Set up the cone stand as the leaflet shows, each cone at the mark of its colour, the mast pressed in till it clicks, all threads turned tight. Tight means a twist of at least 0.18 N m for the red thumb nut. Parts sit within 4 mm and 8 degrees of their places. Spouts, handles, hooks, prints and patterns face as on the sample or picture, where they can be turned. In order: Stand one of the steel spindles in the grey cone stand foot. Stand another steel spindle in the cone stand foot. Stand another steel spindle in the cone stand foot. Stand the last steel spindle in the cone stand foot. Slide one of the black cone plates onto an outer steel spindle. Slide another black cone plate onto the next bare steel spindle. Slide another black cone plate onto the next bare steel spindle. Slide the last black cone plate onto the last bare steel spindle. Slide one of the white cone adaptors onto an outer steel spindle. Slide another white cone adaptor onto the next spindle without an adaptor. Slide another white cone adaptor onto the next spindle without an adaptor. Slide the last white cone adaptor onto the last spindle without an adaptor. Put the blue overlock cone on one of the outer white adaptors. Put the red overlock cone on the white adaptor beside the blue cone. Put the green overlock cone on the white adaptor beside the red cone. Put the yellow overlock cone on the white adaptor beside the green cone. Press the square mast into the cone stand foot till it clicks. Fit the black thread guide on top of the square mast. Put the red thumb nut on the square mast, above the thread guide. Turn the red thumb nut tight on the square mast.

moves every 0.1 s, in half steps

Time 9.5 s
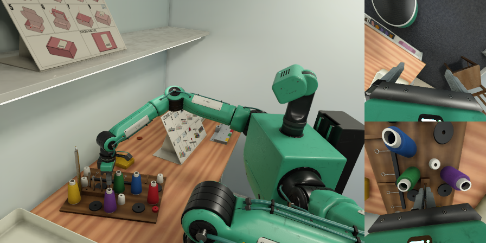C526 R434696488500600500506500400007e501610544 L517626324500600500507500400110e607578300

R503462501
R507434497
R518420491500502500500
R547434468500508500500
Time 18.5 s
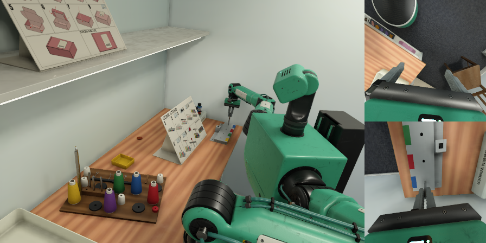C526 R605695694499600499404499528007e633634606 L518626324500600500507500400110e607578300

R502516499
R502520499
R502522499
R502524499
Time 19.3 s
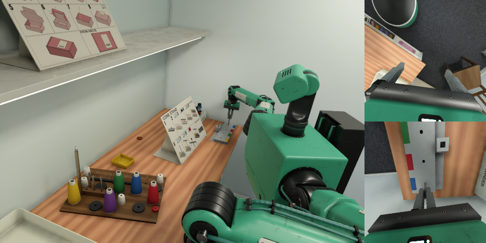C526 R605699694499600500404499528007e632636606 L518626323500600500507500400110e607578300

hold
R503514501498500501511
hold
hold
R500502500498500501500
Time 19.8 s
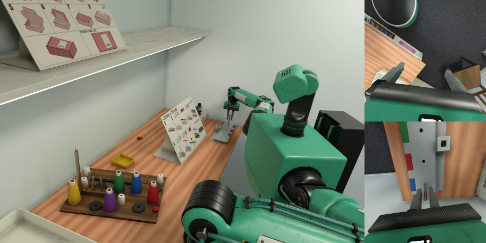C526 R605701694499600499404499528018e632637606 L518626324500600500507500400110e607578300

R501486497
R501472497
R501448497e506488500
R500422496
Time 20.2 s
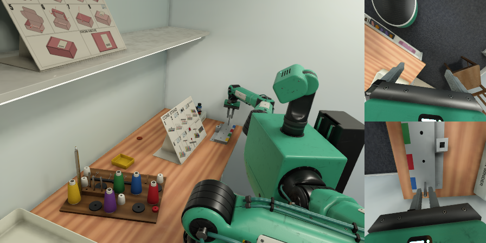C526 R605696694499600499404499528018e632635606 L518626324500600500507500400110e607577300

R493410477
R478418446
R466434417500502500500e570490465
R460454402500506500500e567500464
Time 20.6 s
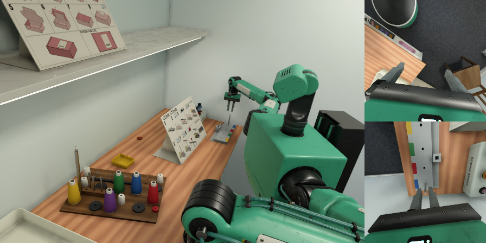C526 R600679685499600499404500528018e642630602 L518626324500600500507500400110e607577300

R455470395500508500500e557510466
R455482393498508501500
R452488392499510503500
R454492391499510503500e533512476
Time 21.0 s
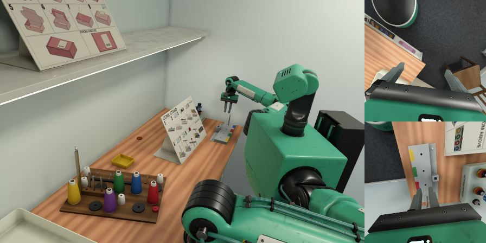C526 R591675663499600500406500534018e653631595 L518626324500600500507500400110e607577300

R453494390498508501500
R452496392498508501500e524480484
R451498390498510501500
R453496390498510501500
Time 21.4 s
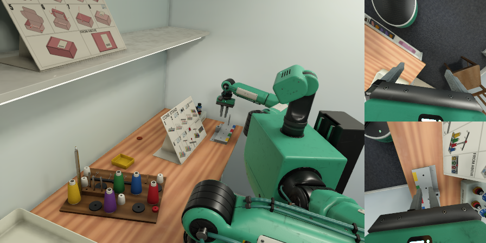C526 R581674641500600500408500540018e659629591 L518626324500600500507500400110e607578300

R451496390499510503500e506506493
R450498393497508503500e494506502
R446498394496508502500e485506510
R443498396498510501500e473506519
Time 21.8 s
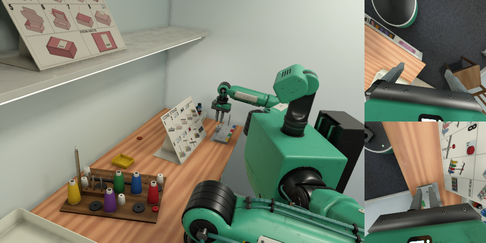C526 R572673621499600500411499545018e659629591 L518626324500600500507500400110e607577300

R440496399498510501500e467496526
R438498400498508501500e455496533
R436496405498508501500e440496539
R432496407498508501500e427494545
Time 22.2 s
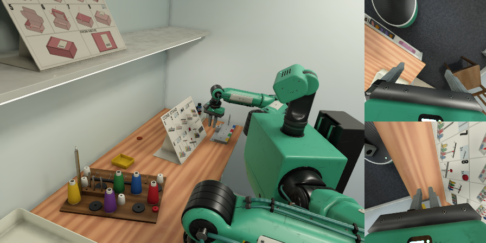C526 R557672598499600500415499552018e649628598 L518626324500600500507500400110e607577300

R431498409498510501503e413494546
R427496411498510501500e400492547
R424496414498508501500e389488545
R421496416499508503500e383486541
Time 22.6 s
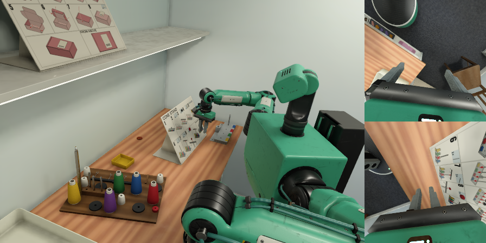C526 R541671579500600500418500558021e629627608 L517626324500600500507500400110e607577300

R420496420499510503500e373486532
R417496423498510501500e363488525
R414494425500508500500
R412494428500508500500
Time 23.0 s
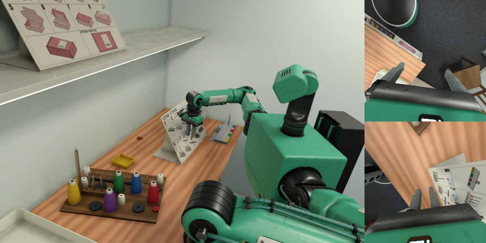C526 R525671565500600500422500562021e600624614 L518626324500600500507500400110e607578300

R411496430498508501500
R411496430498510501500
R412494432501510502500
R410494433501508502500
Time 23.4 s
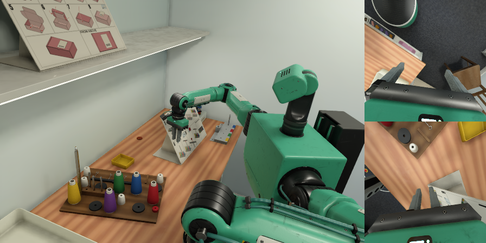C526 R504670548500600500427500568021e572621611 L517626324500600500507500400110e607578300

R409496431501508502500e380488460
R409496431498508501500e386486453
R410494433498508501500e392486447
R410494433501510502500
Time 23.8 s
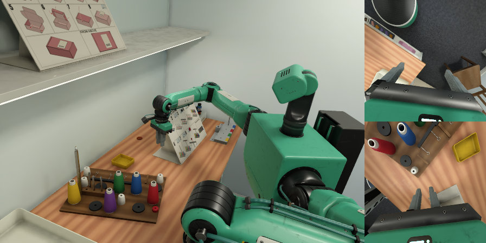C526 R484669534501600500431500572021e548619602 L517626324500600500507500400110e607578300

R409496431501510502500
R409496431501508502500
R409496431499508503500
R410494433499508503500
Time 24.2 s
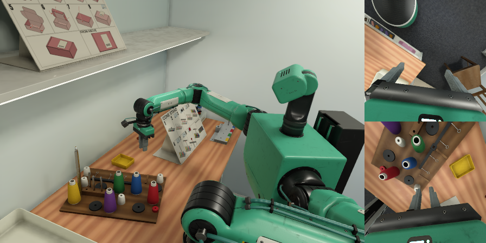C526 R467669521500600501435500576021e528618587 L517626324500600500507500400110e607578300

R408496434500510500500
R408498434500510500500
R411504435501508502500e432498407
R412510436499508503500e440498406
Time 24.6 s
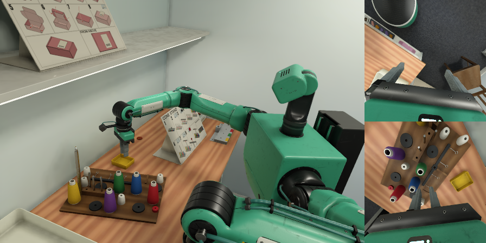C526 R448668506501600500441500581021e512617569 L517626324500600500507500400110e607578300

R417516439499506503500
R428520449501504502500
R441530461501502502500
R453544469
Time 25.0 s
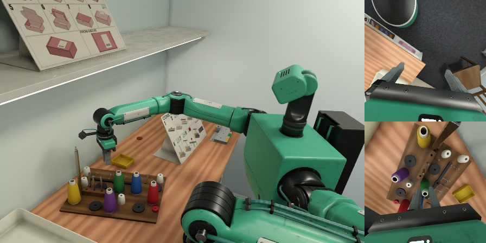C526 R431672493501600501444500583021e502619550 L517626324500600500507500400110e608578300

R468550480
R486544493
R496528502
R502512506
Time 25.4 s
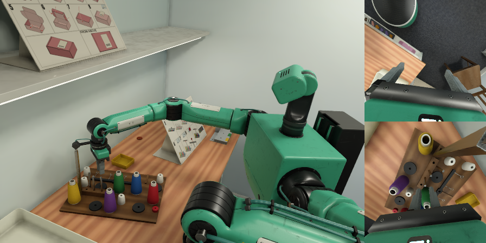C526 R425682489501600500444500583021e500623544 L517626324500600500507500400110e608578300

R502502504
hold
hold
hold
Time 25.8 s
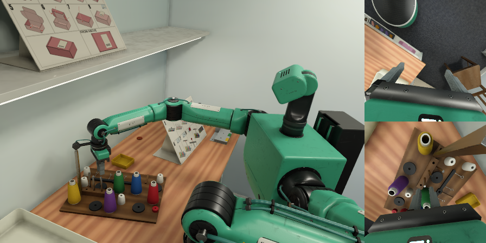C526 R425683489500600500444500583021e500624544 L518626324500600500507500400110e608578300

R503498503
hold
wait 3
R502498506
hold
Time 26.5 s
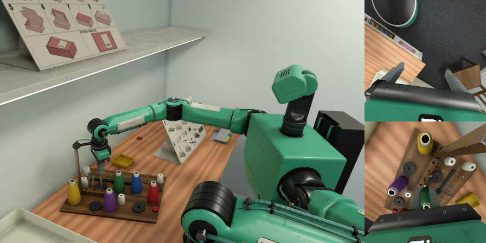C526 R425683489500600500444500583021e500624544 L517626324500600500507500400110e608578300

hold
hold
R502514499
R501530497
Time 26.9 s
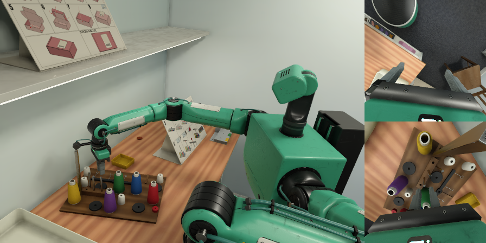C526 R425683490500600500444500583021e500624544 L517626324500600500507500400110e608578300

R499548498500502500500
R500554500
R503548501
R503530501
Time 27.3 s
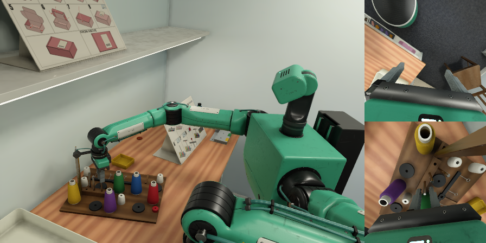C526 R424694489500600500445500584021e500629543 L517626324500600500507500400110e608578300

R503514501
hold
hold
R503498501500500500479
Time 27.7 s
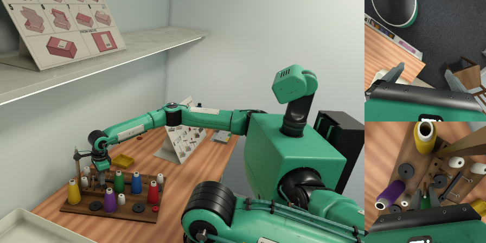C526 R424696489500600501445500584021e500630543 L517626324500600500507500400110e608578300

hold
hold
hold
hold
hold
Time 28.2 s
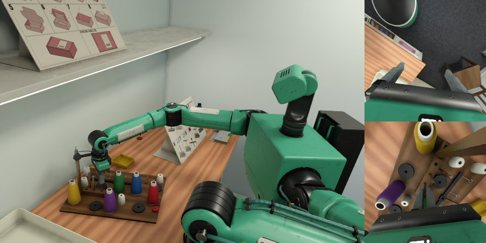C526 R425696489500600501445500584007e500630543 L517626324500600500507500400110e608578300

R502482504
R502462504
R502432504
R503408503
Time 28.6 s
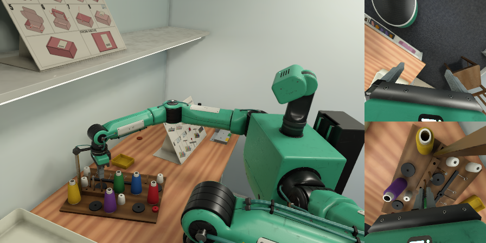C526 R424687489500600501445500584007e500627543 L517626324500600500507500400110e608578300

R510390509
R519390516
R532396530
R546404540
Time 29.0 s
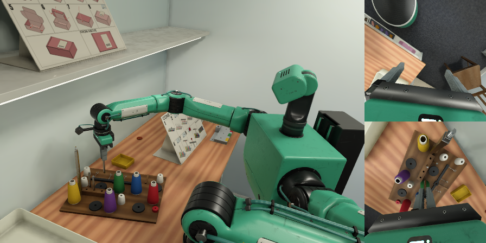C526 R429664493500600501445499584007e502616549 L517626324500600500507500400110e608578300

R563422554500502500500
R574440565500504500500
R583462572499506498500
R587478577499508498500e562492594
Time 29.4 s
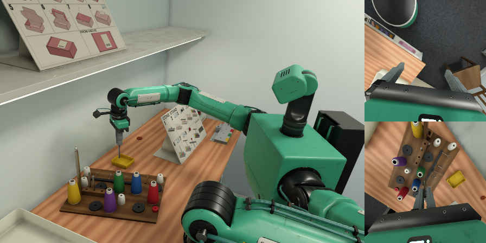C526 R442653504499600501447499585007e511611567 L518626324500600500507500400110e607578300

R590494578499508498500
R590502578499508498500
R590510578499508498500
R590512578499508498500
